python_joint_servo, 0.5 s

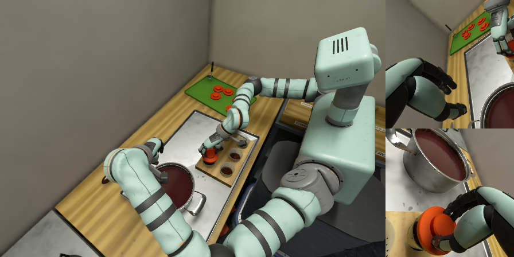R joints 92 16 -65 103 78 -96 86, 425 167 108, 0 0 -100, 69 72 0, 34, tips 12 15 104, 18 61 105, 4 61 105. L joints 56 85 -12 87 153 -100 -16, 521 358 264, 10 -14 -98, -37 91 -17, 27, tips 12 -19 105, 17 -58 105, 4 -59 105. Torso joints 157. Base. Camera 246 563 772, 36 -54 -76, -84 -54 -2
right.servo_j([1.611, 0.273, -1.128, 1.794, 1.362, -1.675, 1.496])
right.gripper.move(0.034)
right.move_thumb(0.012, 0.015, 0.104)
right.move_index(0.018, 0.061, 0.105)
right.move_middle(0.004, 0.061, 0.105)
left.servo_j([0.969, 1.483, -0.212, 1.527, 2.673, -1.749, -0.271])
left.gripper.move(0.027)
left.move_thumb(0.012, -0.019, 0.105)
left.move_index(0.017, -0.058, 0.105)
left.move_middle(0.004, -0.059, 0.105)
torso.move(0.157)
base.move(0.000, 0.000, 0.000)

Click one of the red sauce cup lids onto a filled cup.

right.servo_j([1.565, 0.255, -1.160, 1.774, 1.292, -1.635, 1.476])
right.gripper.move(0.019)
right.move_thumb(0.013, 0.033, 0.100)
right.move_index(0.017, 0.050, 0.102)
right.move_middle(0.003, 0.054, 0.103)
left.gripper.move(0.026)
left.move_thumb(0.012, -0.020, 0.105)
